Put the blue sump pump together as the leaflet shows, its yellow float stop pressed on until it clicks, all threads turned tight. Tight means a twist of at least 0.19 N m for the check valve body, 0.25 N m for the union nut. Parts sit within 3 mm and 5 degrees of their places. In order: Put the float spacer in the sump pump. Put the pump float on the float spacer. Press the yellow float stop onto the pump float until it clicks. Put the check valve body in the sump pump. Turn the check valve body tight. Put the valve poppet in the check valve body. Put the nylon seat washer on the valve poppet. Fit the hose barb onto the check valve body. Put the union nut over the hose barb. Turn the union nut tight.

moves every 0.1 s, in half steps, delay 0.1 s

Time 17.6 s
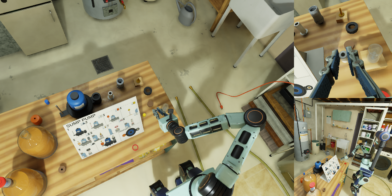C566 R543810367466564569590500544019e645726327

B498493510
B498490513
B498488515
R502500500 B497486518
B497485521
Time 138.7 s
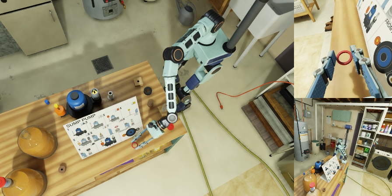C566 R512828321428551453446500584037e559747426

R472400528500504500500
R470400531
R472402528
R470400529502504500500
R470400531
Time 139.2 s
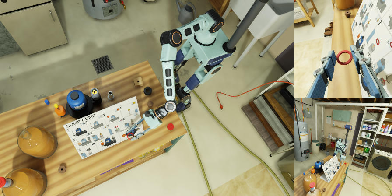C566 R505801329427551455447500585037e553726437

R472402530
R470402531500502500500
R466404533500504500500
R461408540500504500500
R456418547500504500500e497454553
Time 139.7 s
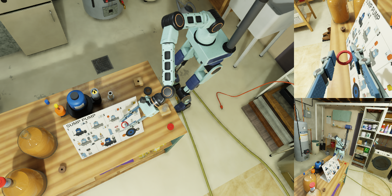C566 R497775338426552457450500586037e553708448

R447424556e494460557
R440442563500502500500
R435458568500502500500
R430478575500504500500
R428496577
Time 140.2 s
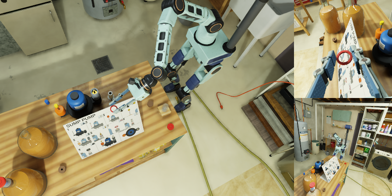C566 R481758354425552459452500588037e552697464

R428516577
R430530575500502500500
R434544572500504502500e476524546
R439554567500504502500
R441564565500504500500
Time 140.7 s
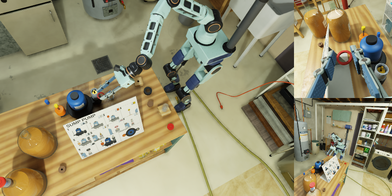C566 R463766375424551461454499589037e547698478

R446566560
R449572556498502500500
R451576553498502500500
R458570546500502500500
R465558537500502500500
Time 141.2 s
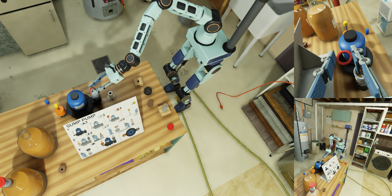C566 R448785390423551462456500590037e540710486

R475538526
R486524516
R495510507
R498504502
hold
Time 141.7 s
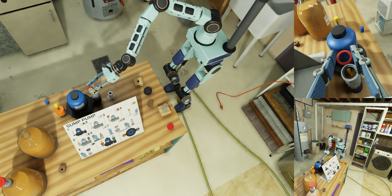C566 R443793396423551463457500590037e537717489

hold
R513508506
R522520513
R520524513
R513526506
R507532503
